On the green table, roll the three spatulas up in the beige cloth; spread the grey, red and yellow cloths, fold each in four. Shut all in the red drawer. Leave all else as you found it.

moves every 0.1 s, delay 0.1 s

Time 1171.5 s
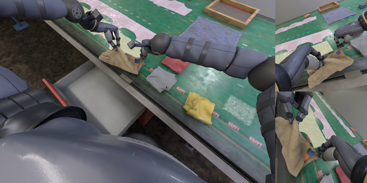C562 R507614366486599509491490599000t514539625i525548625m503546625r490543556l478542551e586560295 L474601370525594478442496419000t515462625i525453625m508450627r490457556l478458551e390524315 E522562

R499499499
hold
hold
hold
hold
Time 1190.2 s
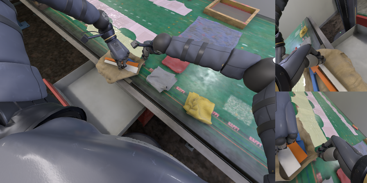C562 R509620370485599505491493599000t514539625i525548625m503546625r490543556l478542551e584562296 L476619353500600500430500571000t515455625i524450626m507451625r490458556l478458551e420518334 E522562

L500499500t501481493
L500497499t501480492i496509496
L500495499
L500493499i497509496
L501492498
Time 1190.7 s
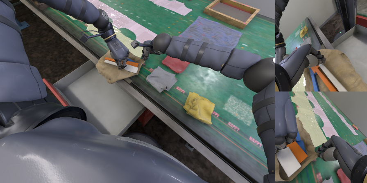C562 R509620370485599505491493599000t514539625i525548625m503546625r490543556l478542551e584562296 L476618353500600500430500571000t516454625i524449626m507450625r490457556l478458551e420517333 E522562

L501493498
L500495499t499501500i499501500m499499500r500501501l500500501
L500496500t499503500r500502504l501501504
Lt500502499i499500500r500502506l501502505
L500499499t500501499r500502507l501502505
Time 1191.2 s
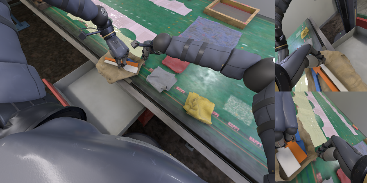C562 R509620370485599505491493599000t514539625i525548625m503546625r490543556l478542551e584562296 L476615352500600500430500571000t515457625i524449626m506449626r490458557l478459552e419515332 E522562

Lt500498498i500501499l500501504
Lt500496498i500502499m500501499r500500502l500500502
Lt500495498i499503499l500499500
Lt500495499m500502499r500499499l500500499
R500500500501499500500 L500498502500496501500t500501500i500497500m500496500r500500499
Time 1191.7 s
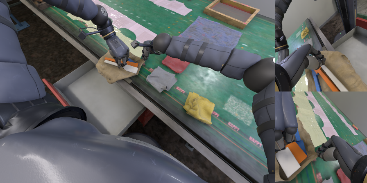C562 R509620370485599505491493599000t514539625i525548625m503546625r490543556l478542551e584562296 L476614352500600500430500571000t515457624i524449626m506450625r490459564l479460558e419515332 E522562

R500500500502499501500 L500495504500492501500t500512501i501488501m500487501r500500501l500501501
R500500499503499501500 L500493506499488501500t500518500i500482500m500480501r500500502l500500502
R500499499503498501500 L500492507499485501500t500518500i500485500m500483500
R501500499503498501500 L500492508499484501500i499490499m500491500r500500502l501500501
R501500499503498501500 L500493507499484501500e490498494
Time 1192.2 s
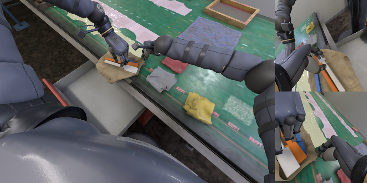C562 R509619370484598509489489599000t514539625i525548625m503546625r490543556l478542551e585563295 L476611355499600498417500555029t515475624i524432626m506430625r490459565l478461559e418513330 E522562

R500500499503498501500 L501494507499483501500e487501494
R500500499503498501500 L501494507499483500500e490499494
R500500499504498501500 L501495508499484500500e495496495
R501500499504499502500 L501495508499484501500e497495495
R501500500503499502500 L501496507499484501500e498494495
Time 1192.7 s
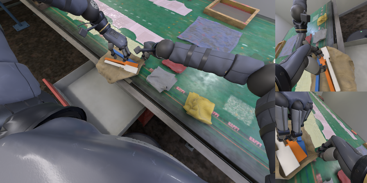C562 R509619370481597515486482597000t514539625i525548625m503546625r490543556l478542551e588565293 L477608359498600495404500526034t515478624i524429625m506429625r490459566l479461559e413512327 E522562

R500500500503498501500 L501497506499484500500
R500500499503498501500 L501498507499484500500
R500500499503498501500 L501499507499483500500
R501500500504498502500 L502500507499483500500
R501500500504498502500 L502500507499484500500
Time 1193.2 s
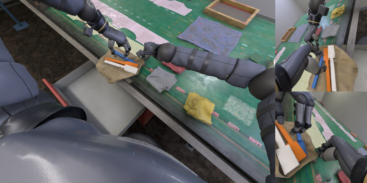C562 R509619370478596520483476596000t514539625i525548625m503546625r490543556l478542551e590567292 L477607363500600492400499494034t515478624i524429625m506429625r490459566l479461559e412508325 E522562

R500500499503498501500 L502501507500484500500
R500500499503498501500 L502501507500484500500
R500500499503498502500 L502501507499484500500
R501500500503499502500 L502502506499484500500
R501500500503499502500 L503503506500484500500
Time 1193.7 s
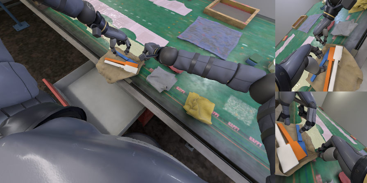C562 R509619370475593525480469593000t514539625i525548625m503546625r490543556l478542551e593570290 L478608367502600491407499464034t515478624i524429625m506429625r490459566l479461559e415505324 E522562

R501500499503498501500 L503503507500483499500
R500500499503498501500 L503504507500483499500
R500500500503498502500 L502505507500484500500
R501500500503498502500 L503506506500484500500
R501500499503498502500 L504505506500484500500
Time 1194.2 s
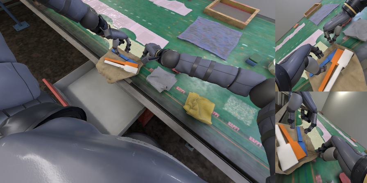C562 R510619370471591530478464591000t513539625i525548625m503546625r490543556l478542551e595573288 L480610371506599492423500436034t515478624i524429625m506429625r490459566l479461559e418503324 E522562

R500500499503499502500 L503504505500487500500
L502504504500491500500
R500500500 L501503502500495500500
hold
hold
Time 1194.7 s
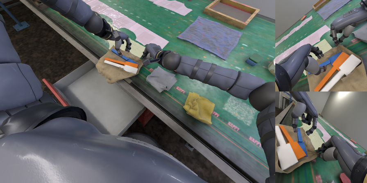C562 R509619370469589532478460589000t513539625i525548625m503546625r490543556l478542551e596575286 L481612373508599493436499423034t515478624i524429625m506429625r490459566l479461559e423503326 E522562

hold
L498499497500497500500t500508500i500492500m500491500
L495499493500494500500t500512500i500488500m500488500
L492500490501492500500
L491501488501491501500
L491501488500491501500
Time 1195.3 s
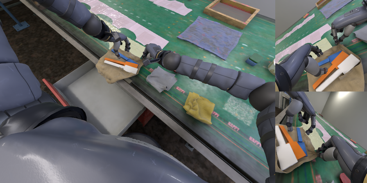C562 R509619370469589532478460589000t513539625i525548625m503546625r490543556l478542551e595575286 L479612371508600494442500418055t515488624i524418625m506418625r490459566l479461559e421502324 E522562

L491501489501491501500e491500495
L492501490501491501500e488502496
L492502490500492501500e491503497
L492505492500493502500e492505500
L493508493500494502500e491509502
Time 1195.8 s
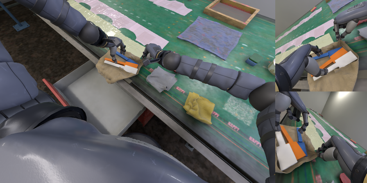C562 R509619370469589532478460589000t513539625i525548625m503546625r490543556l478542551e596575286 L474613365507600497457500410058t515489624i524417625m506417625r490459566l479461559e416502322 E522562

L495509495501495501500e491511503
L497508496501496501500e493511503
L498504498e496506502
Le499501501
hold
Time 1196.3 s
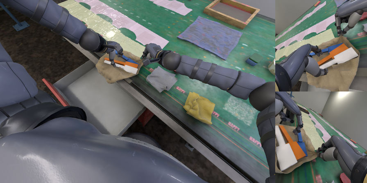C562 R509619370469589532478460589000t513539625i525548625m503546625r490543556l478542551e596575286 L472616362505600498465500406058t515489624i524417625m506417625r490459566l479461559e412507323 E522562

hold
L501502500e498504501
L500504500e495507502
L500505500e493509502
L501506500500500501500e496510504
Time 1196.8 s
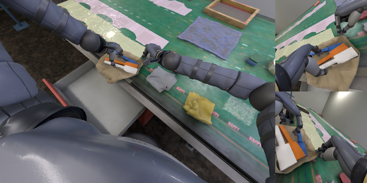C562 R509619370469589532478460589000t513539625i525548625m503546625r490543556l478542551e595575286 L471618362505600498465500406058t515489624i524417625m506417625r490459566l479461559e410509324 E522562

L500507500
L500507500
L500506500
L500504500500500501500
hold
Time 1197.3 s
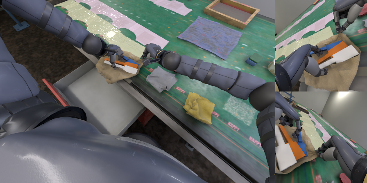C562 R509619370469589532478460589000t513539625i525548625m503546625r490543556l478542551e596575286 L471621363504600498465500406058t515489624i524417625m506417625r490459566l479461559e410513326 E522562

hold
hold
L500501499501500500500
L500502499501500501500
hold
